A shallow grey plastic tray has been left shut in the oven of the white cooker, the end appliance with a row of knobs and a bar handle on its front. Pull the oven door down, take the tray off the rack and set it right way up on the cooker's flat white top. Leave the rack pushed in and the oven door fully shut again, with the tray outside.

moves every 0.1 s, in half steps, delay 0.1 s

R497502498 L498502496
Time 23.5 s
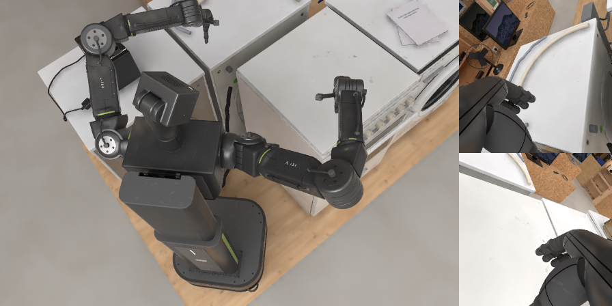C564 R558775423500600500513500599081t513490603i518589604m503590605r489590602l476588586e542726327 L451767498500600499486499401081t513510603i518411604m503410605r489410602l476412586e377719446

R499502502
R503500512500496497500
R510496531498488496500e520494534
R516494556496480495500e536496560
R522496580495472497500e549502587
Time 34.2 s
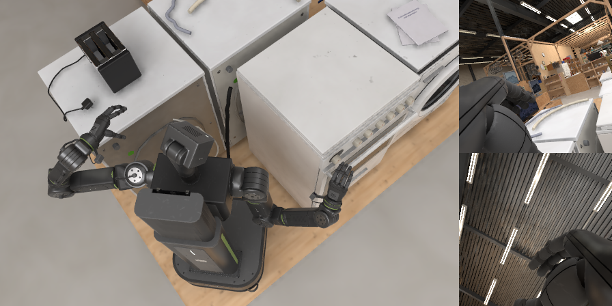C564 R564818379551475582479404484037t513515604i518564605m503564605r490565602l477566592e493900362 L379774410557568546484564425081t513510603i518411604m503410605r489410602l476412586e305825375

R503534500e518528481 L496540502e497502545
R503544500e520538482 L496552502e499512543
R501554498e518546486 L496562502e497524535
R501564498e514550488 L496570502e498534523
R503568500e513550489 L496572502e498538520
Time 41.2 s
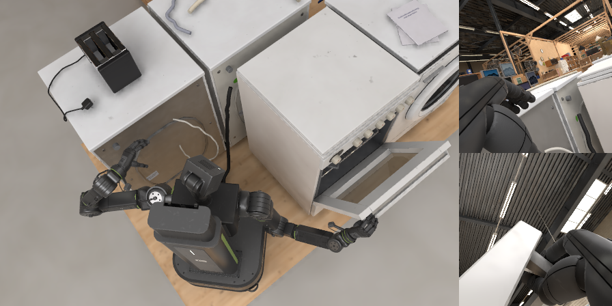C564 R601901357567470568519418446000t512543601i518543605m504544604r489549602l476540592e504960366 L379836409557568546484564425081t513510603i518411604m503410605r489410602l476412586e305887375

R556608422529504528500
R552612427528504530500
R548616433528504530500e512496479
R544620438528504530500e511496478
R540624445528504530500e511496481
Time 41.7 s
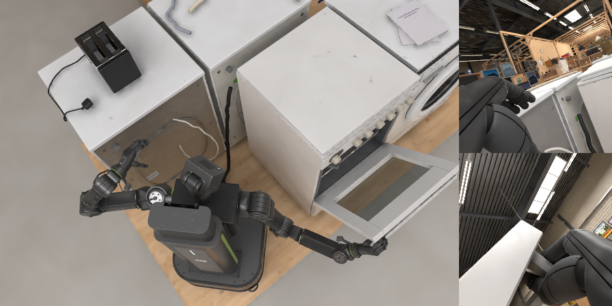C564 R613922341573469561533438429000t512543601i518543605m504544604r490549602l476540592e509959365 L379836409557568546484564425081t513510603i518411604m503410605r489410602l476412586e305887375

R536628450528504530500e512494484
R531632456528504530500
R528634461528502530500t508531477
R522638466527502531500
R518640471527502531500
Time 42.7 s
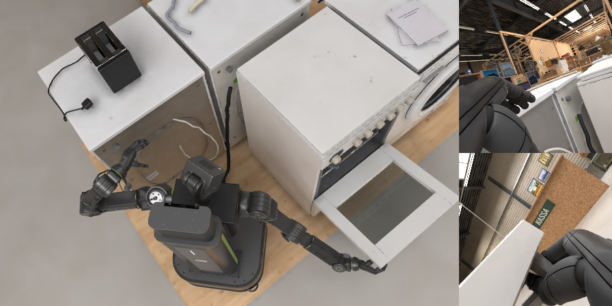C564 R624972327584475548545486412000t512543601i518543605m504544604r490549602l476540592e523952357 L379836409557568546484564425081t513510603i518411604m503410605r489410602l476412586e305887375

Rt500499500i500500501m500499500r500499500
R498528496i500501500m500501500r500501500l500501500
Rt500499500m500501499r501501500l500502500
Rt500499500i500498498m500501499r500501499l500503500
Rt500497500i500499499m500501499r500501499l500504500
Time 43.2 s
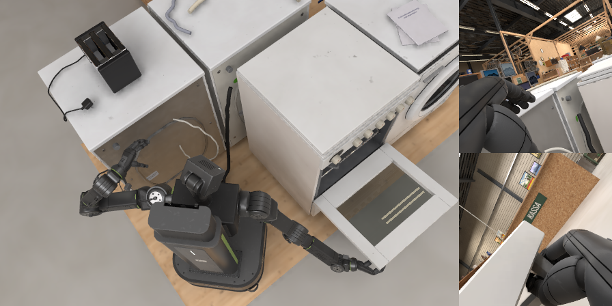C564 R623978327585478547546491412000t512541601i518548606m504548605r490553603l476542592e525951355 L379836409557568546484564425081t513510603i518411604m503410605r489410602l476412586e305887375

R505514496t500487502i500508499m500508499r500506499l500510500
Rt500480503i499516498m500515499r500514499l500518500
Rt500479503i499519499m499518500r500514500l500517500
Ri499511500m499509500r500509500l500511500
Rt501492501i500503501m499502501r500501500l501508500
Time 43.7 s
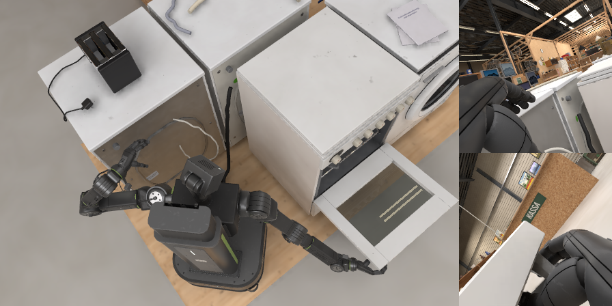C564 R623978327586479547546491412032t512520604i518564604m504565605r489567602l476561592e524951355 L379836409557568546484564425081t513510603i518411604m503410605r489410602l476412586e305887375

Rr500497500
hold
hold
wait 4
R509514494
hold
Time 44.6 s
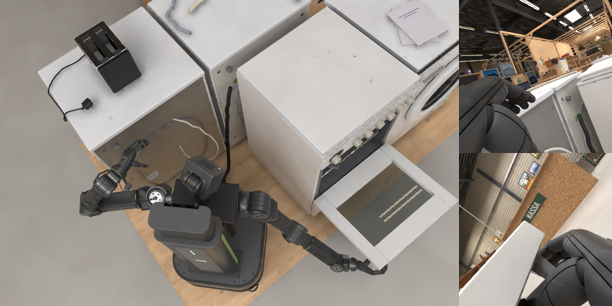C564 R623978327586479547546491412038t513514605i518565605m503565605r489565602l477567592e524951355 L379836409557568546484564425081t513510603i518411604m503410605r489410602l476412586e305887375

R509514494
R508514496
hold
hold
R502512494
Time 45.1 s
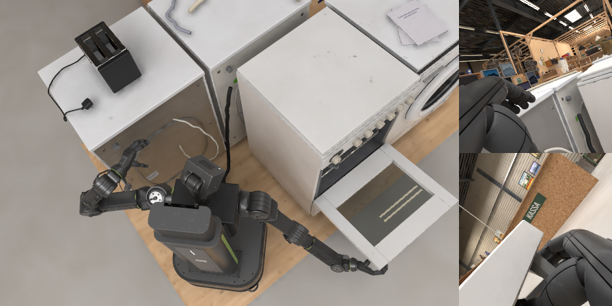C564 R623978327586479547546491412038t513514605i518565605m503565605r489565602l477567592e525950354 L379836409557568546484564425081t513510603i518411604m503410605r489410602l476412586e305887375

R476516475t500496500i500504500m500504500r500504500l500504500
R446514459t500498500i500502500m500502500r500502500l500502500
R426496445494496498500t500493500i500506500m500507500r500507500l500506499e399544494
R424470448488490496500t500489500i500511500m500511500r500511500l500507499e393540488
R444438465479484492500l500507499e408528484
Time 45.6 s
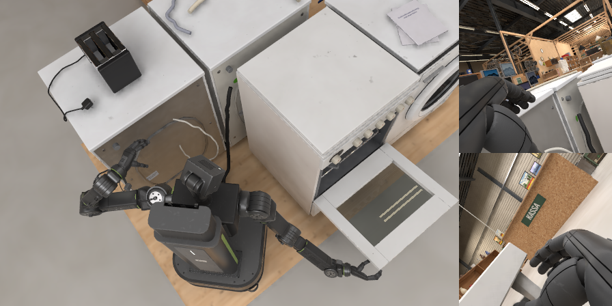C564 R613978320585480548547490412048t513509605i518570605m503570606r489571602l477572592e517955354 L379836409557568546484564425081t513510603i518411604m503410605r489410602l476412586e305887375

R465414490471478489500
R478408524465474487500l500503499
R478416555463472486500
R472430583463472486500
R468440600463472486500
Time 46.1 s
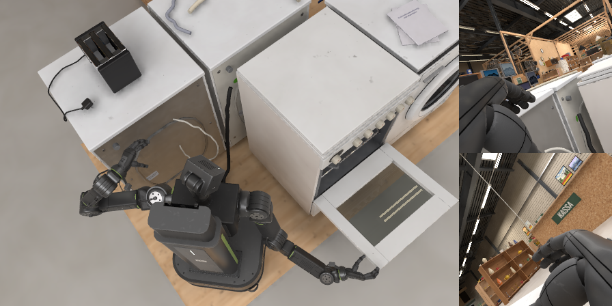C564 R605960324574487566559467427064t513501605i518578605m503578605r489578602l477579590e501959350 L379836409557568546484564425081t513510603i518411604m503410605r489410602l476412586e305887375

R466446609463472486500
R466450609463472486500
R468454607463472486500
R469458601464472484500e477504511
R472464593464470484500e495506524
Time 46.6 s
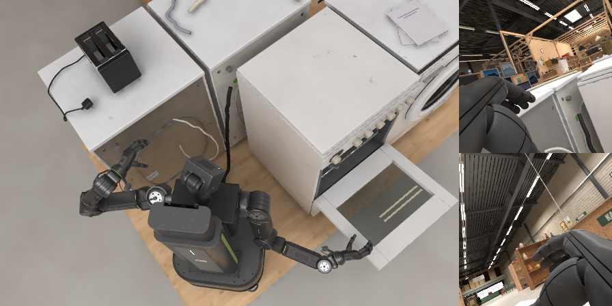C564 R597948348559501581567444452064t513501605i518578605m503578605r489578602l477580590e490961353 L379836409557568546484564425081t513510603i518411604m503410605r489410602l476412586e305887375

R476470586466470486500e504504518
R477476580467470484500
R479480574466470483500
R482484570467470481500
R484486567467470481500
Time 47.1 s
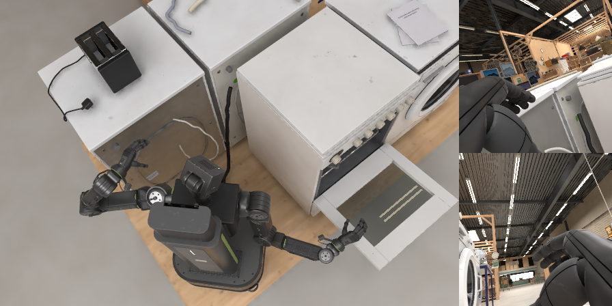C564 R591941367542517589567428483064t513501605i518578605m503578605r489578602l477580590e490961356 L379836409557568546484564425081t513510603i518411604m503410605r489410602l476412586e305887375

R485490563468470482500
R485490558468468482500
R488494555468468482500
R489496553468468482500
R490498552467470481500e540482455
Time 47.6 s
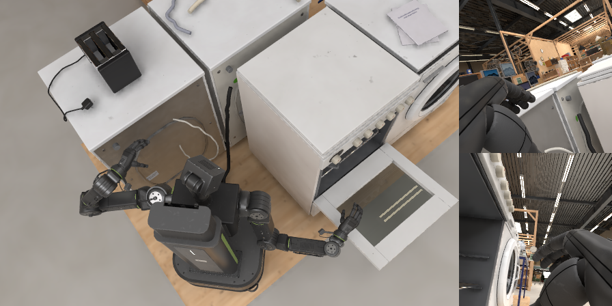C564 R587939380524534591557419515064t513501605i518578605m503578605r489578602l477580590e493960351 L379836409557568546484564425081t513510603i518411604m503410605r489410602l476412586e305887375

R489498549467470481500e540476440
R491498547470470481500e543470433
R491500547470468481500e548464426
R491502547471468482500e551464438
R489502549471468482500e556460442
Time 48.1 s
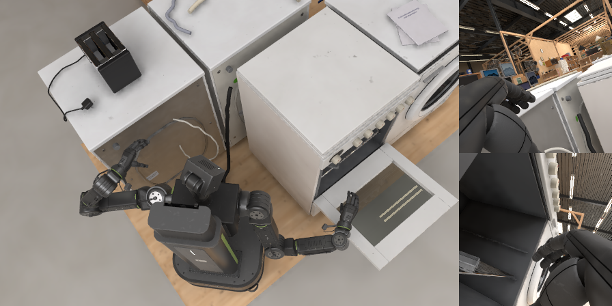C564 R584939391510553584538420546064t513501605i518578605m503578605r489578602l477580590e501956341 L379836409557568546484564425081t513510603i518411604m503410605r489410602l476412586e305887375

R488502551471470482500e560456444
R488504555470470481500
R485506558468470482500
R485506566470470481500
R480510579473472483500
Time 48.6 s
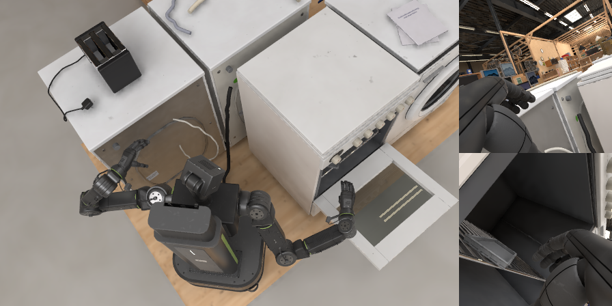C564 R580939403500570571514429569064t513501605i518578605m503578605r489578602l477580590e512949332 L379836409557568546484564425081t513510603i518411604m503410605r489410602l476412586e305887375

R476514591476476485500
R473520599483482490500
R472524598490490493500
R474524587
R479520571
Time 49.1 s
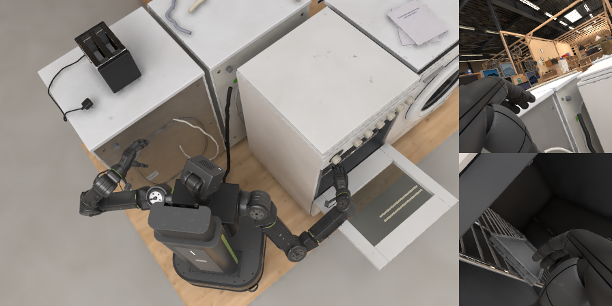C564 R575943423497580560496440580064t513501605i518578605m503578605r489578602l477580590e522946336 L379836410557568546484564425081t513510603i518411604m503410605r489410602l476412586e305887375

R487512545
hold
hold
hold
hold
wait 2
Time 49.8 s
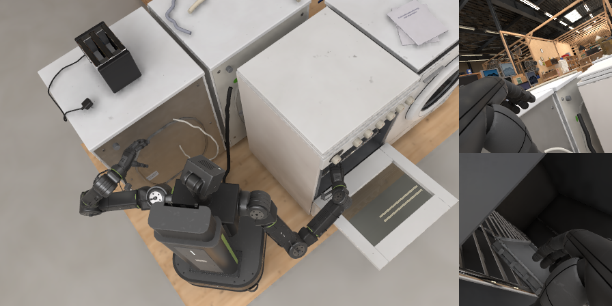C564 R572945430498580560496440580064t513501605i518578605m503578605r489578602l477580590e522948340 L379836410557568546484564425081t513510603i518411604m503410605r489410602l476412586e305887375

R502500501
R499498502
R498496503
hold
hold
hold
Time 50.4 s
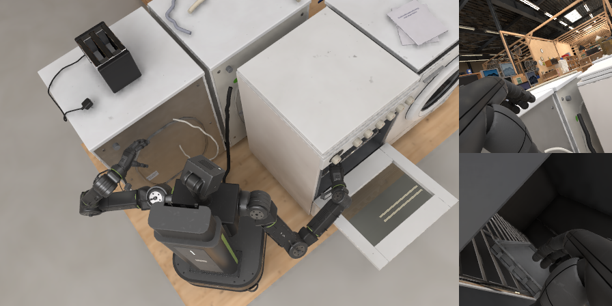C564 R572944431498580560496440580064t513501605i518578605m503578605r489578602l477580590e523948340 L379836410557568546484564425081t513510603i518411604m503410605r489410602l476412586e305887375

R499518504
R499532509
R499538509
R502532504
R508520496
R518510486
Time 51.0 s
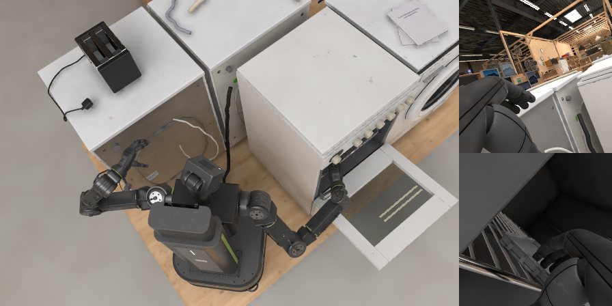C564 R571949432497580560496440580064t513501605i518578605m503578605r489578602l477580590e521949341 L379836410557568546484564425081t513510603i518411604m503410605r489410602l476412586e305887375

R526504477
R533502472
R536504467
R539502466
R539502466
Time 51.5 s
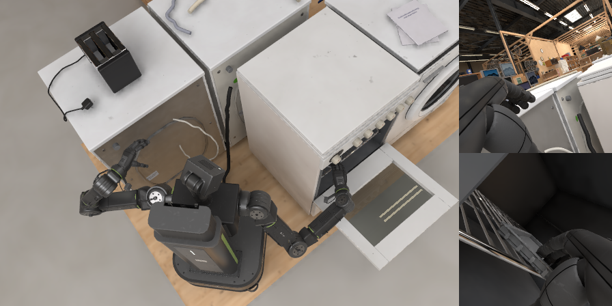C564 R577950427497580560496439579065t513501605i518578605m503578605r489579602l477580590e522948341 L379836410557568546484564425081t513510603i518411604m503410605r489410602l476412586e305887375

R538502468
R534504470
R527504475r500500501
R518504486
hold
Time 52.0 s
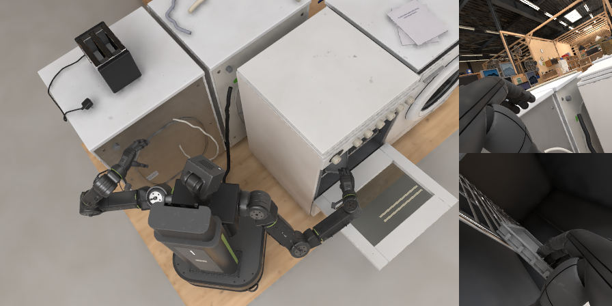C564 R584950421497580560496439579065t513501605i518578605m503578605r490579602l477580590e526946341 L379836410557568546484564425081t513510603i518411604m503410605r489410602l476412586e305887375

Rr500499500
hold
Rr500498500
R502502501502502501500t500501500i500497500m500497500l500498501
R500500510510506500500t500506500i500491500m500492500r500493500l500492502
R500496520523512499500t500510500i499500500m500488500r500489500l500489502
R499494529530516499500t500510500i500503500m500489500r500489500l500494500
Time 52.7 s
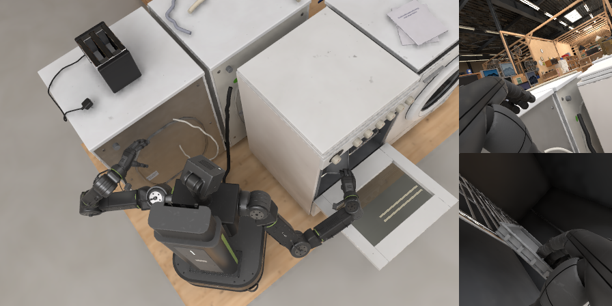C564 R585950420498579562497438579060t513503605i518575605m503575605r490577603l477576591e525946341 L379836410557568546484564425081t513510603i518411604m503410605r489410602l476412586e305887375

R500492532533516499500t500509500m500503500r499496500l500496500
R501492533533516499500t500509499i500489500m500499499r499497500l500497500
R501494533534518497500t502527493i500477498m500492498r500497500l500497500
R498494533534518497500t505542481i499468493m501482495
R498496530531516498500t499495501i500504500m500499501r500496500l500497500e469520537
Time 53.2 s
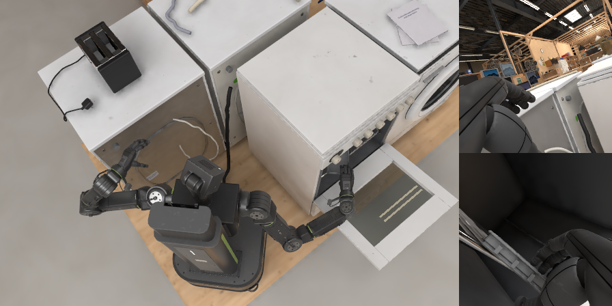C564 R585947427507562578505422562030t513522603i518565605m503565605r489566603l477566592e517954349 L379836410557568546484564425081t513510603i518411604m503410605r489410602l476412586e305887375

R499500522521512498500t498483505i500510502m500499502r500494500l500495500
R502508511t499494503i501500501m500502502r500492500l500493500
R502510504503502500500t503525490i500482496m500493498l500494500
Rt506541476i499473491m500489495
Rt506536475i499478491m500488496r500498500l500498500
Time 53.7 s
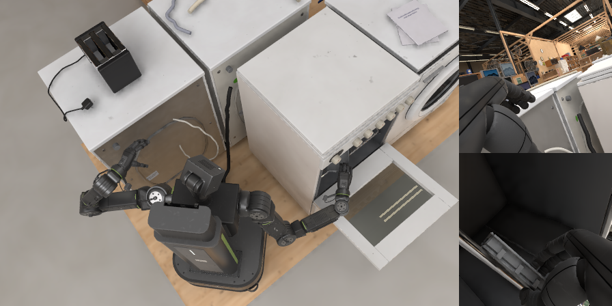C564 R585947432515550585508413549012t513532602i518555604m503558604r490557603l477559592e512957356 L379836410557568546484564425081t513510603i518411604m503410605r489410602l476412586e305887375

Rt505530478i500479491m500490497r500497500l501496499
Rt506530478i502478491r500496500
Rt507532476i502477490m501489496r500496500
Rt506533475m501488496r500496500
R503506500t506534474i500476489r500492497
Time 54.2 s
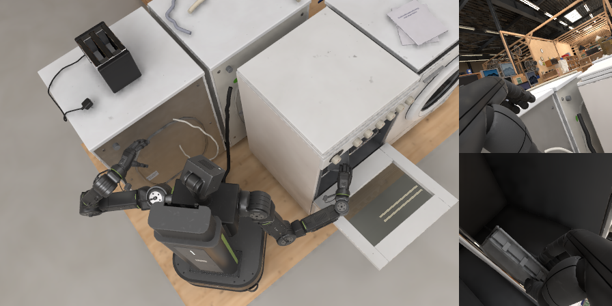C564 R585947432515549586508413549002t514538601i517552604m503553604r490553603l476556591e512957356 L379836410557568546484564425081t513510603i518411604m503410605r489410602l476412586e305887375

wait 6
Rt506534473i500476488m501488495r501495498l502498500
hold
hold
hold
hold
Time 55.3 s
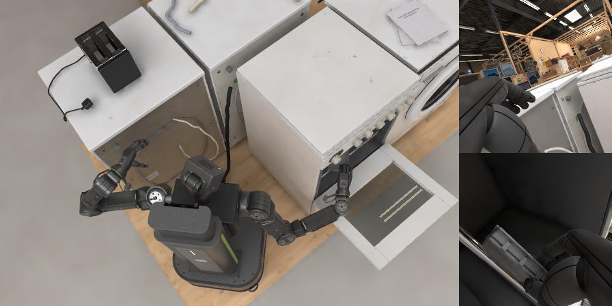C564 R585947432515549586508413548002t514538601i517551604m504553604r490551602l476555591e511957356 L379836410557568546484564425081t513510603i518411604m503410605r489410602l476412586e305887375

hold
R501504498499500502500
R505498493506500499500
R507490487516500499500
R510480480527500497500
R510472475535500496500
R514466470539502494500t505535472i499475487m500487494r500496499
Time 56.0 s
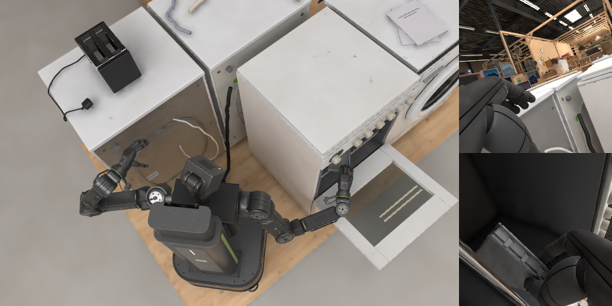C564 R586944430515538591506407537000t515539601i517551604m504551604r490550602l476556591e511958359 L379836410557568546484564425081t513510603i518411604m503410605r489410602l476412586e305887375

R516464467542502493500
R521460456542504493500
R527456441539508494500t505532474i499473486r500495499l503498500
R535446424535514493500
R540438413527520493500
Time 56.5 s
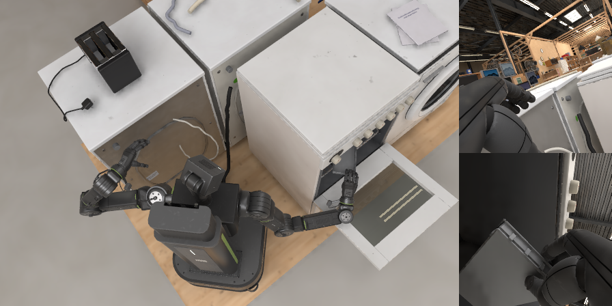C564 R590934420520508598502400508000t515540600i517551604m504550604r490550602l476555592e511958366 L379836410557568546484564425081t513510603i518411604m503410605r489410602l476412586e305887375

R543428413522524494500
R545420417515528496500e516494484
R546414422511532498500e517492480
R546408425508534499500e521490478
R545404427507536497500e527488480
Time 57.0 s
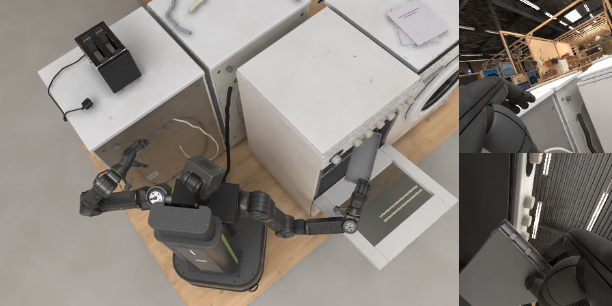C564 R600917402538496592498400496000t515540600i517551604m503550604r489549602l476554592e513957364 L379836410557568546484564425081t513510603i518411604m503410605r489410602l476412586e305887375

R543406430504536498500e531486478
R540414437504534498500e533484477
R534426448504528498500
R522452466504520498500
Rt504533473i499473485l504499499
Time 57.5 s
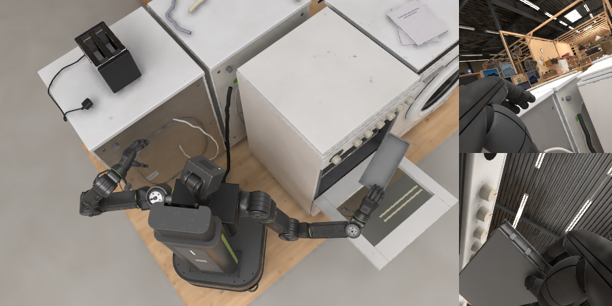C564 R609898388559494581496400495000t515540600i517551604m503550604r489549602l476554592e518955360 L379836410557568546484564425081t513510603i518411604m503410605r489410602l476412586e305887375

R503494495
hold
Rl503500500
hold
hold
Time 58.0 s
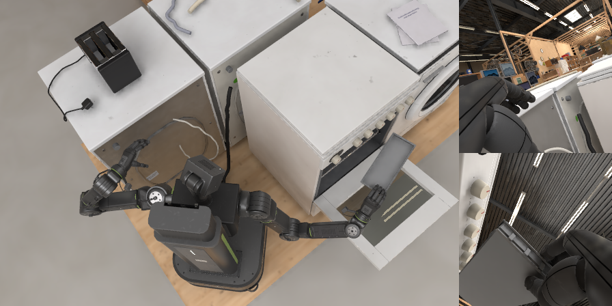C564 R610896387561493579496400495000t514540600i518551604m503550604r489549602l476555592e519955360 L379836410557568546484564425081t513510603i518411604m503410605r489410602l476412586e305887375

hold
R501500498
hold
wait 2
R508476486501494498500
R517446473501486498500
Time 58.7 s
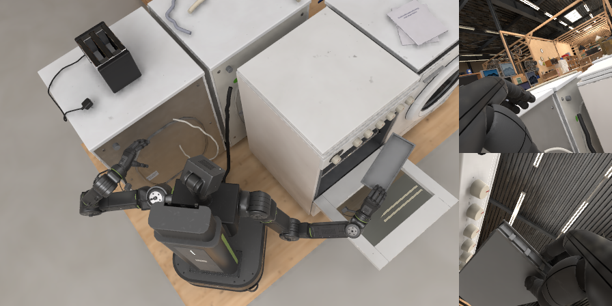C564 R610896387561493579496400495000t514540600i518551604m503550604r489549602l476555592e519955360 L379836410557568546484564425081t513510603i518411604m503410605r489410602l476412586e305887375

R525416459500480497500t503533474l504499500
R529400452500476497500e591424432
R531392446501476496500e595408433
R534388446501474496500e595398440
R533386447501474496500e593388453
